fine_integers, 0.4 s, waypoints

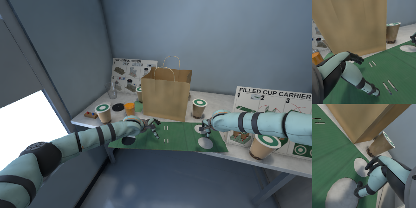R 691 -221 28, 0 0 -100, 100 1 0, 26, tips 13 13 90, 13 65 91, 5 37 62. L 680 33 47, 7 -56 -83, -100 -1 -8, 81, tips 13 10 103, 18 -88 104, 3 -89 105. Base. Head 4 22. Camera 204 6 548, 82 6 -57, 7 -100 -2
69143,-22130,2791,22117,22300,-51,2573,1286,1281,9038,1348,6546,9140,513,3682,6248,68043,3330,4656,18953,-19303,6606,8060,1273,971,10315,1771,-8809,10424,345,-8861,10532,0,0,0,697,3842

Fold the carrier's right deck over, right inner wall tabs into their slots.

69224,-22097,-221,22126,22300,-48,2572,1331,1378,9034,1346,6400,9137,557,3650,6194,67964,3409,4305,18955,-19306,6605,8060,1300,1009,10296,1774,-8812,10422,350,-8924,10548,-1,-1,0,668,3842
